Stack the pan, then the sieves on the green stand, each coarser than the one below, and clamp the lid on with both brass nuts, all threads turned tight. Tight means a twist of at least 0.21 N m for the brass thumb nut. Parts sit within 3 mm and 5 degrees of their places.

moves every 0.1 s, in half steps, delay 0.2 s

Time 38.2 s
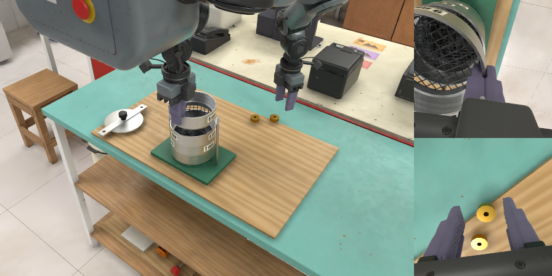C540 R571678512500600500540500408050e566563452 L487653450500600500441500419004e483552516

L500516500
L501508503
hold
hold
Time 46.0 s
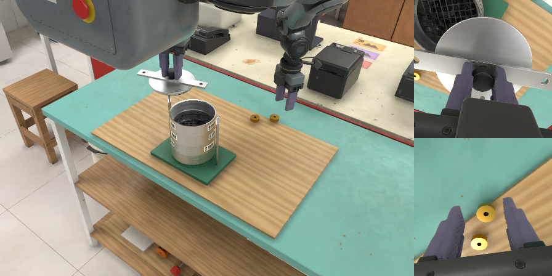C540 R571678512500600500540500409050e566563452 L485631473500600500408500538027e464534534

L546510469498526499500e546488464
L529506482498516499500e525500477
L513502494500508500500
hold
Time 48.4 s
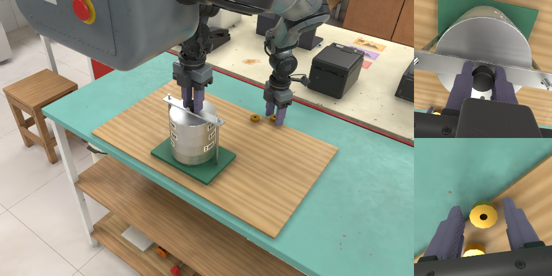C540 R564692509500600500540500409043e558573453 L497648463500600500419500559027e477542524

R500500500500500500470
hold
hold
R500494500 L500492500
R501482498500496500500 L500480500
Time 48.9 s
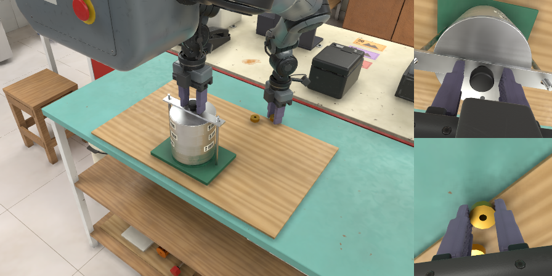C540 R564692509500600500540500408030e558573453 L497648463500600500419500559046e477542524

R497464494500488500500 L496468502500494500500
R487448486500478500500 L493458508500480500500
R479440476500470500500 L484460516500470500500
R474442469500466500500 L472474525500466500500e472476525
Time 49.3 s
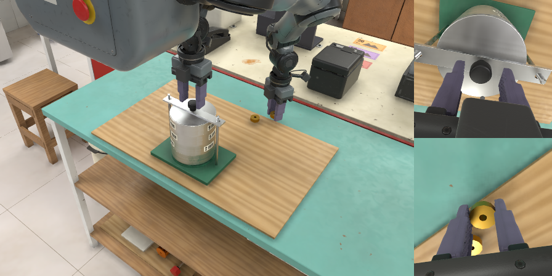C540 R563685507501600500549500413030e566566451 L496642464500600500415500553046e475538526

R469444466499464502500 L463488532500464500500e462484529
R468446463499464502500 L459496534500464500500e456496532
R467450460499464502500 L459500534500464500500
R466452459497466501500e527466481 L459504534500464500500
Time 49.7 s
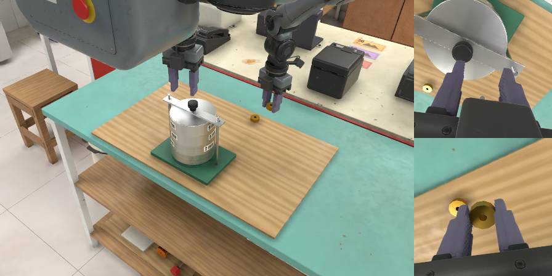C540 R557672500500600501570500429030e576553448 L488638470500600500404500529046e467535532

R465452461498466499500 L458506536502464501500
R466452459500466500500 L458506536502466501500
R467452458500464500500 L459506534500466500503
R465454457499464502500 L459506534500464500500
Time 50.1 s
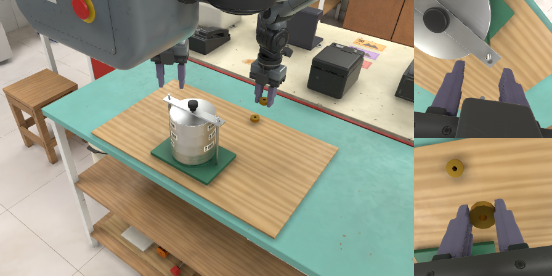C540 R549662491501600500586500449030e581545444 L480639478500600500400500502046e455536538

R462456457499466502500 L459506534499464502500
R463458456498466499500 L461506535500464500500
R462460455498466499500 L460504537500464500500
R459460455499464502500 L458504536500464500500
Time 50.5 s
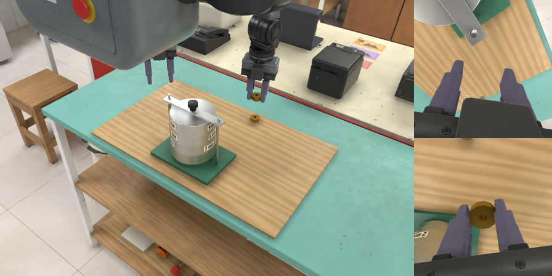C540 R541652482501600500597500474030e584537442 L471640486500600500403500475049e441537544

R462460455499464502500 L461504535500464500500
R463464453500466500500e495468504 L462504534500464500500e416512509
R460466454500466500500 L460504537500464500500e408516500
R456466452498466499500 L458504536500464500500
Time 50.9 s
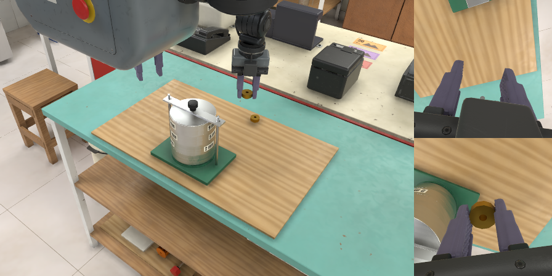C540 R532643472500600501600500501030e584530441 L462641494500600500414500449049e423538546

R457468450498466499500 L460502537502466501500
R457472450500466500500 L459500534502466501500e413514487
R458476448499466502500 L464500530500468500500
R456482449497466501500 L470502524500474500500
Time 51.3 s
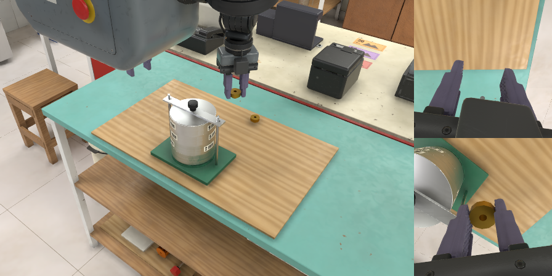C540 R523636461501600501596499527030e581525444 L453642502500600500431500428049e403540545

R463488456500470500500 L483500518500484500500
R473494466500478500500 L492500507
R484496479500488500500 L499500502500498500500
hold
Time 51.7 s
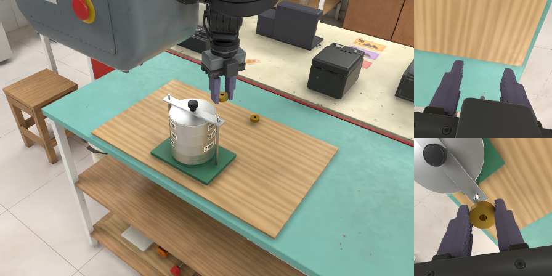C540 R515633451500600500588500548030e577524448 L449642505500600500441500419049e394540542

hold
hold
hold
R500514500
R500528500
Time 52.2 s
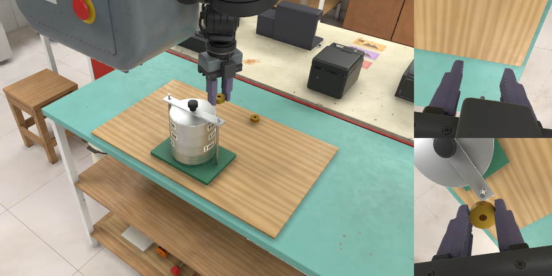C540 R514633450500600500587500549030e576524448 L449642505500600500441500419049e394540542

R500540500e495528509
R500544500
R500536500
R500522500
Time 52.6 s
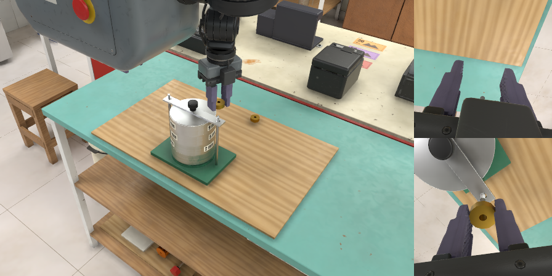C540 R514640450500600500587500549030e575530450 L449642505500600500441500419049e394540542

R500514500
R500512500
hold
hold
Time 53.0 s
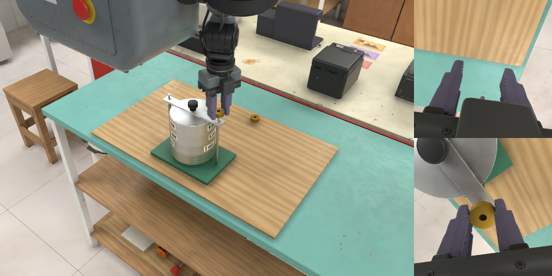C540 R514645450500600500587500549030e575534450 L449642505500600500441500419049e394540542

hold
L512506500500498500500
R500500500 L528512500500496500500
L555520502500492500500
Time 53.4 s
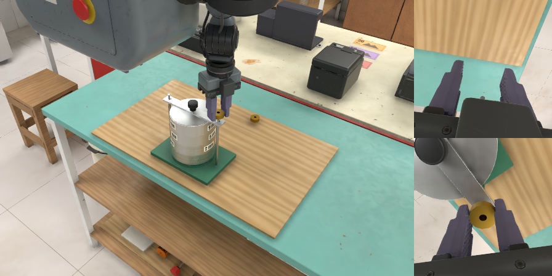C540 R514645450500600500587500549030e575534450 L449642505500600500441500419049e395541543

L576528505500488500500
L592534505500486500500
L599536504500484500500
L602538504500482500500e606526497
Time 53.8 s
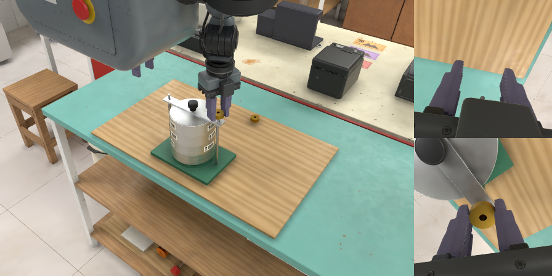C540 R514646450500600500587500549030e575534451 L462647506500600500447500415049e413545546

L600538503500482500500e597524492
L601538505501484498500e593528482
L601540505501484498500
L601540505501484498500
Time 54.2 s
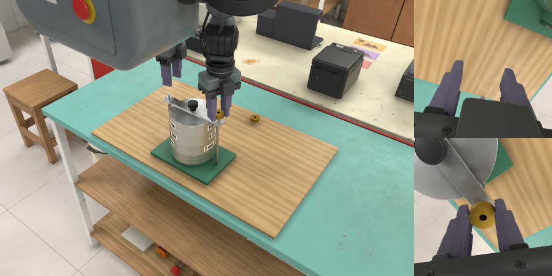C540 R514646450500600500587500549030e575534451 L485656507499600500459499409049e435551543

L601540505500484500500
L599540504500484500500
L602540504501484498500
L601540505501484498500
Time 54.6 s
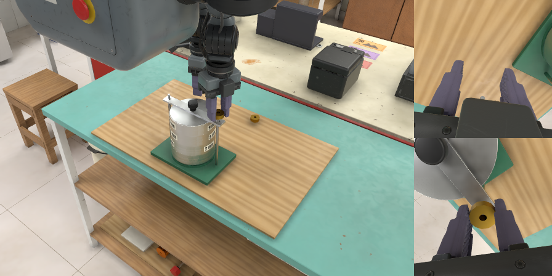C540 R514646450500600500587500549030e575534451 L507665508499600500470500404049e453559536

L599540504501484498500e582526439
L592538505501484498500
L583532504501486498500
L560524505501490498500
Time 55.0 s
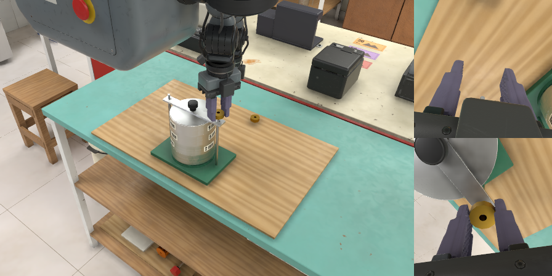C540 R514646450500600500587500549030e575534451 L529674508500600500482500402049e471565522

L537514503501494498500
L516508505
hold
hold
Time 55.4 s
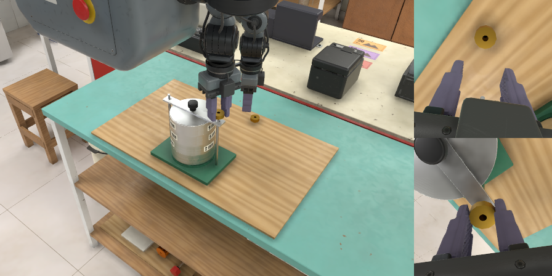C540 R514646450500600500587500549030e575534450 L540678509500600500489500401049e479569513

hold
L504506500500502500500
L512514500500506500500
L523530497500512500500
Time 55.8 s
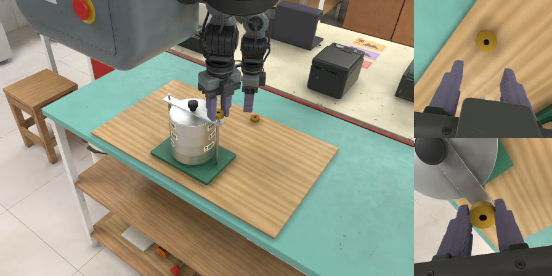C540 R514646450500600500587500549030e575534450 L541679509500600500489500401049e479569512

L530540496502516501500
L524546495502512501500
L515542497500506500500e530534404
L516530500502504497500e516516445
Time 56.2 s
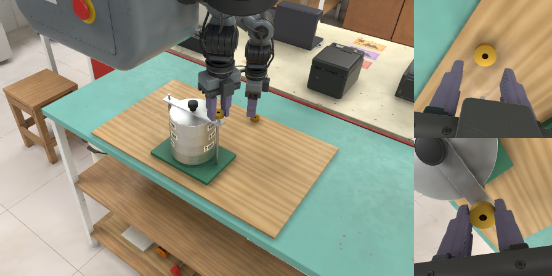C540 R514646450500600500587500549030e575534450 L545686508500600500480500402049e486575496

L511518502502502497500e507496492
L495512504500500500500e500492512
Le500496507
hold
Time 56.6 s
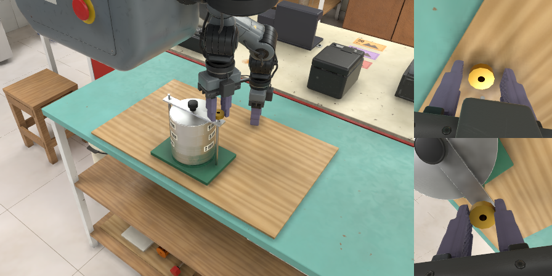C540 R514645450500600500587500549030e575534450 L547692508501600500478500403049e488576490

hold
hold
hold
L500500500500500500460
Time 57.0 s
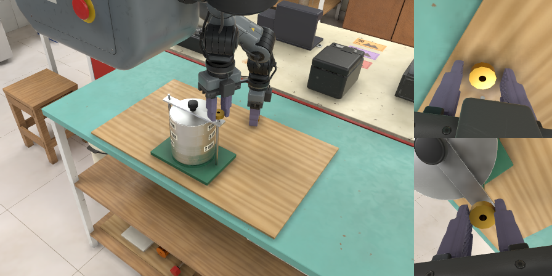C540 R514646450500600500587500549030e575534450 L547692508501600500478500402049e488576490

L500500500500500500460
L500500500500500500460
hold
L500500500500500500460
L500500500500500500468
hold
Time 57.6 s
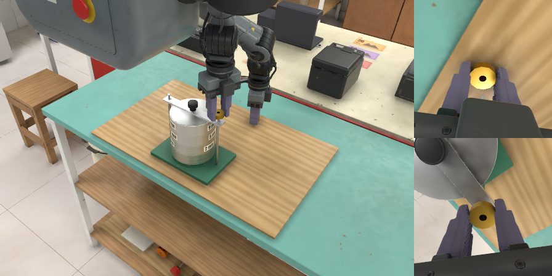C540 R514646450500600500587500549030e575534450 L547692508501600500478500402030e488576490

hold
L500494500
L500484500
L491470504499496502500e494472547
L474452506499492502500e475460587
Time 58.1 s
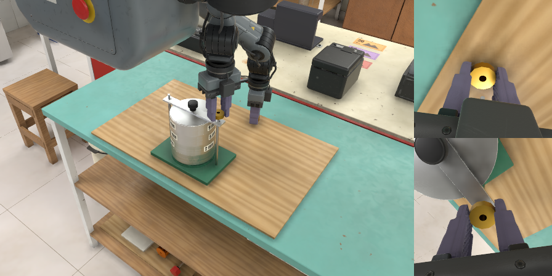C540 R514646450500600500587500549030e575534450 L547691508501600500478500403030e488574493

L460438505499492502500e453456609
L446426506500490500500e435464613
L433424503500488500500
L425424503500488500500
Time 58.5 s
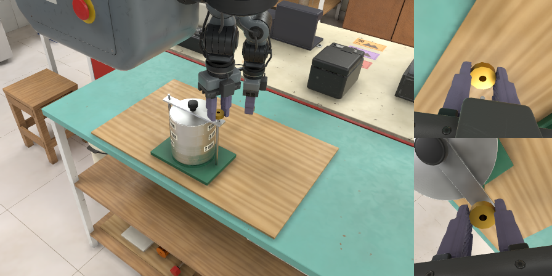C540 R514646450500600500587500549030e575534450 L539678509500600500484500401030e479566515

R500500500498500499500 L419428500499488502500
L417432496497488501500
L415436490497486501500
L414438485499486502500e438454543
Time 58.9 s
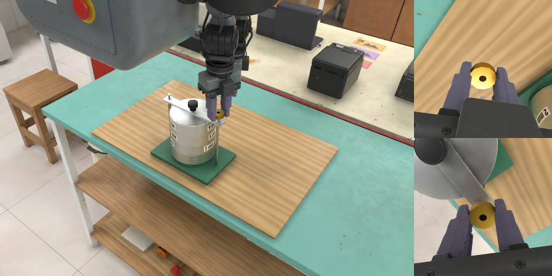C540 R514646450500600500587500549030e575534451 L522661509501600501493501400030e462557532

L414440478499486502500e445448535
L412442472498488503500
L413446463498488503500
L419448453499486502500e464464514
